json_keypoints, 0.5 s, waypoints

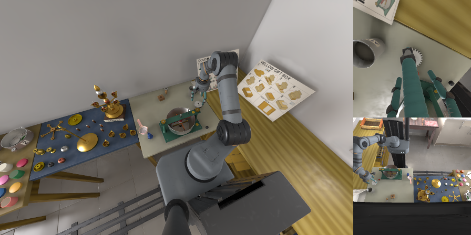R 533 -270 74, 0 0 -100, -38 -92 0, 94. Base. Head -22 58. Camera 4 143 822, 49 -20 -85, -37 -93 0
{"arm": {"points": [533.2, -269.8, 193.8, 555.1, -217.5, 73.8, 511.5, -322.5, 73.9]}, "base": [0.0, 0.0, 0.000], "head": [-0.383, 1.011]}

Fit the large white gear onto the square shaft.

{"arm": {"points": [532.0, -275.9, 134.5, 560.0, -226.6, 14.5, 504.7, -325.9, 14.6]}, "base": [0.0, 0.2, 0.000], "head": [-0.381, 1.008]}
